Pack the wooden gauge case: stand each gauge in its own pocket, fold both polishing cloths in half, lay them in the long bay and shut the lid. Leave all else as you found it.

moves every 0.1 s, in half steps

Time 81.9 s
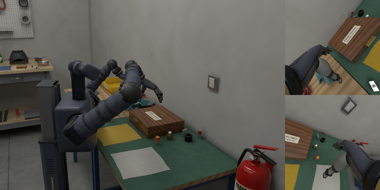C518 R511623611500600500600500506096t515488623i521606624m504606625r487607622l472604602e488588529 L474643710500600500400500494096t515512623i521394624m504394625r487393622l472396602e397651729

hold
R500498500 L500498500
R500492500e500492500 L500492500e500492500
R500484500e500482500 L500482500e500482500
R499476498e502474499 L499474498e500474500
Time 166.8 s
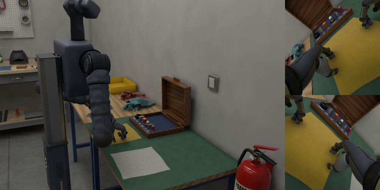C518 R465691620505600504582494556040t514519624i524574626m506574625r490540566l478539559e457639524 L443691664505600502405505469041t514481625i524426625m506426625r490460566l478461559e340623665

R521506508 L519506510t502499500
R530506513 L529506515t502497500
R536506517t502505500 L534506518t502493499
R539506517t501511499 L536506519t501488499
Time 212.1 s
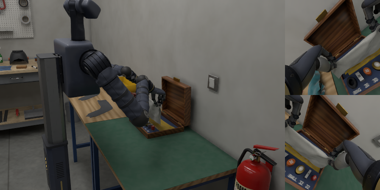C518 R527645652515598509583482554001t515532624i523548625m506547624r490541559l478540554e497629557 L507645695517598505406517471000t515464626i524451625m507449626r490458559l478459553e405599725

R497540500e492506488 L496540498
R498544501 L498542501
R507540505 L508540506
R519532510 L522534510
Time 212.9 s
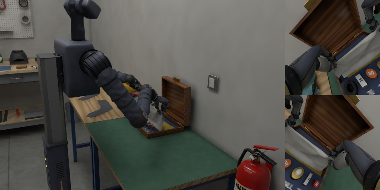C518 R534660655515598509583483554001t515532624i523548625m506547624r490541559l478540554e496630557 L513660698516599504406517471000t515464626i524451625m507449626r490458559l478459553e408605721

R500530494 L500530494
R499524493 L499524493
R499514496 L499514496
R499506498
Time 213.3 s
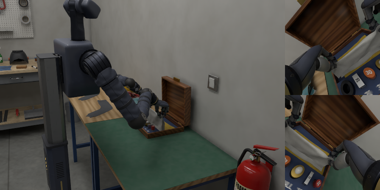C518 R534665654515598509582482554001t515532624i523548625m506547624r490541559l478540554e494631556 L513665697517598505406517471000t515464626i524451625m507449626r490458559l478459553e409608719

hold
hold
hold
hold
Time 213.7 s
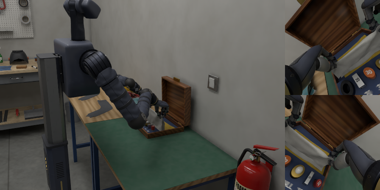C518 R534665654515598509583482554001t515532624i523548625m506547624r490541559l478540554e494631556 L513665697517598505406517471000t515464626i524451625m507449626r490458559l478459553e409608719

hold
hold
hold
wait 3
R500502500 L500502500
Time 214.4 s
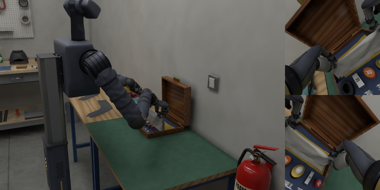C518 R534665654515598509583482554001t515532624i523548625m506547624r490541559l478540554e494631556 L513665697517598505406517471000t515464626i524451625m507449626r490458559l478459553e409608719

R502512499 L503512500
R506524500 L506524500e509506495
R521536508 L519536507e521508490
R536542517 L536542517
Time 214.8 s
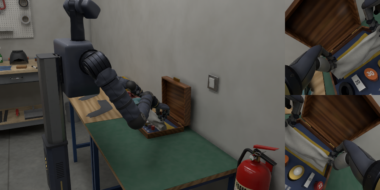C518 R535670654515598509583482554001t515532624i523548625m506547624r490541559l478540554e494632557 L515670698517598505406517471000t515464626i524451625m507449626r490458559l478459553e411609718

R544546520 L544548520
R544546520e512488529 L545546522
R544544520 L544544520
R540542518 L540540518
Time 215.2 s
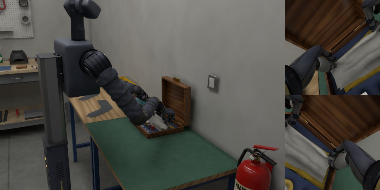C518 R546681659515598509583483554001t515532624i523548625m506547624r490541559l478540554e496629563 L526681703516599504406517471000t515464626i524451625m507449626r490458559l478459553e419612712

R532532515 L532532515
R522520510 L523520512
R512510505 L511510506
hold
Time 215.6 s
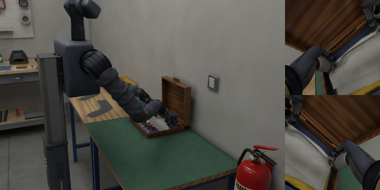C518 R550685661515598509583483554001t515532624i523548625m506547624r490541559l478540554e496628568 L530685705516599504406517471000t515464626i524451625m507449626r490458559l478459553e425613709

hold
hold
hold
Lt501488497i498505498
Rt500504499i500502500m501503500r500500501l501500501 Lt501492497i499501499m500500499r500500502l500501501
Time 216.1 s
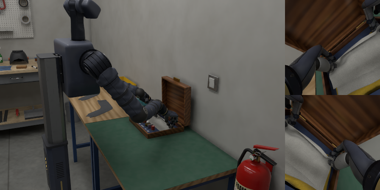C518 R550685661515598509583482554001t515532624i523548625m506547624r490541559l478540554e496628568 L530685705517598505406517471000t515464626i524450625m507449626r490458559l478459553e425613709

Rt500501500i501513502m501511501r500500503l500500503 Lt501501499i500490502m500492500r500502503l501502503
Rt500498500i501515501m500516501r500499504 Lt500506499i500487501m500488500r500501507l500501503
Rt500496501i501516501m500514501l500500503 Lt500508500i500484501m499488500r500501505
Ri500507499r500500502 Li499492499m500493500r500499503l500500502
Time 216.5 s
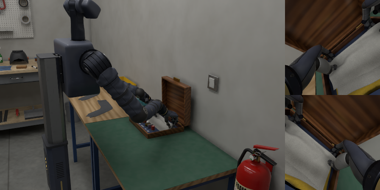C518 R550685661515598509583482554018t515530624i524564626m506563625r490541563l478540557e496628568 L530685705517598505406517471018t515469625i524435627m506436625r490460565l478461557e425613709

Rm500503500r500500502 Lt500503500i499498499m500498500r500500501
Rr500500502l500499501 Ll500500502
Rr500500502
Ll500500502
R501498502r500500501l501500501 L502500499l501500501
R510494505 L511494504
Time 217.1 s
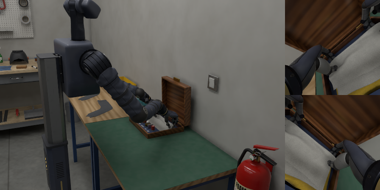C518 R550685661515598509583482554020t515529625i524565625m506564625r490541566l478539559e496628568 L530685705517598505406517471020t515471625i523436626m507436625r490460566l478461559e425613709

R518488508 L519488507
R525480513 L525480510
R525472513 L525472513
R514456507 L515456508
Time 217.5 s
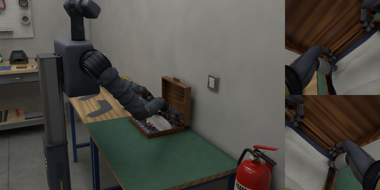C518 R554682663515598509583482554020t515529625i524565625m506564625r490541566l479540559e499625571 L534682706517599505406517471020t515471625i523436626m507436625r490460566l479461559e429611709

R502442499 L501444502
R492448494 L489446496e488476526
R485458492t500496500i500504500m500504500 L484452490t500503500i500497500m500497500
R479450479t500490500i500510500m500510500 L478438484
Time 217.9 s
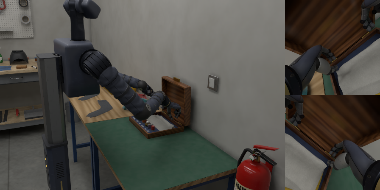C518 R554671663515598510582482554022t515528625i524565625m506565625r490541566l479540559e501625568 L533670706517598505406517471021t515471625i523435626m507435625r490460566l479461559e426606714

R474438461498500501500e513498451 L475416477502502499500
R479450433498500504500e515498429 L475402466502504496500
R488470407498502504500e509500413 L483400456500504494500
R493482395497502505500 L493398453500506494500
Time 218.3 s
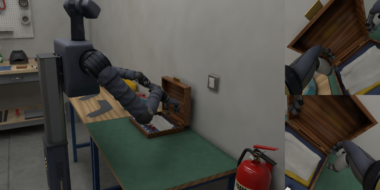C518 R549660650514599509583484553040t515519625i524574625m506574625r490541566l479540559e503625554 L529651700520598505406521473026t515474625i523433626m507433625r490460566l479461559e421600720

R496486395497502505500 L500396455502506493500
R496488395497502505500 L512398463502506493500e519464510
R494488396497502505500 L525400470502506493500e534460505
R496488398497502505500 L540400476500506494500
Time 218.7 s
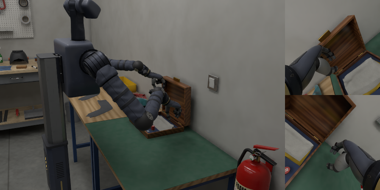C518 R548657627511599507584487552040t515519625i524575625m506574625r490541566l479540559e502622533 L531629691526597506406526478026t515474625i523433626m507433625r490460566l479461559e425593722

R496488395497502505500 L550404481500506494500
R496486395497502505500 L558406487502506493500
R496486398497502505500e488446404 L562412491502506493500
R496488398497502505500 L573432505502504496500
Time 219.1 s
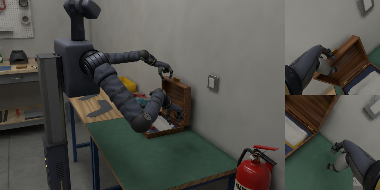C518 R547654605507600505586491551040t515519625i524575625m506574625r490541566l479540559e499614512 L543609688530595506406530482026t515474625i523433626m507433625r490460566l479461559e436585719

R496486398495502504500 L581456520500502497500
R496488398495502504500 L568480523500502497500
R496486398498502504500 L544494520
R494486396498502504500 L519500513
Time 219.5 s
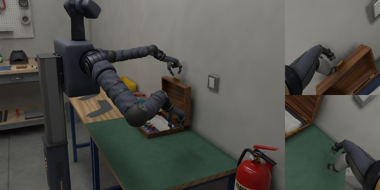C518 R546652582505600502586495550040t515519625i524575625m506574625r490541566l479540559e495597493 L558603692531595505406531484026t515474625i523433626m507433625r490460566l479461559e445581714

R493486397497502505500 L504500505
R492486403497502505500
R495486409497502505500
R498490430
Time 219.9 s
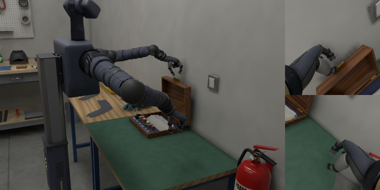C518 R545649561501600500587499549040t515519625i524575625m506574625r490541566l479540559e492567482 L558603693532595505407532484026t515474625i523433626m507433625r490460566l479461559e446581713

R497494454
R499498477498502501500
hold
hold
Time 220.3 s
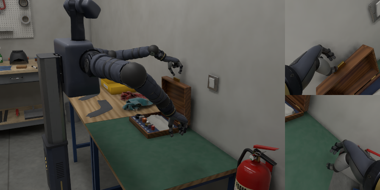C518 R544648555500600500588500548040t515519625i524575625m506574625r490541566l479540559e492556483 L558603693532595505407532484026t515474625i523433626m507433625r490460566l479461559e446581713

hold
L500516500e498500501
L500532500
L493544498500500497500
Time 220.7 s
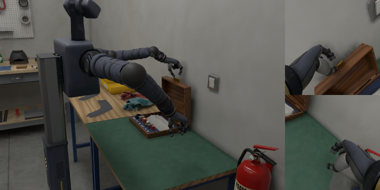C518 R544648555500600500588500548040t515519625i524575625m506574625r490541566l479540559e492556483 L558605693532595506407532484026t515474625i523433626m507433625r490460566l479461559e445582713

L479548492500500494500
L449536478502500487500
L417522463504500480500
L397530455504500478500i500503499
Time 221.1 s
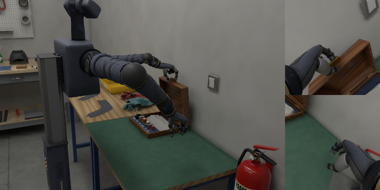C518 R545648555500600500588500548040t515519625i524575625m506574625r490541566l479540559e492556483 L549613688540591507410541484027t515473625i524430626m507432625r490460566l479461559e435591717

L398530456503500476500i500503499e414556520
L402538458504500478500i500503499e414556511
L405546458504500478500t500503500i500501500m500498500e414560498
L409554460503500476500e410564488
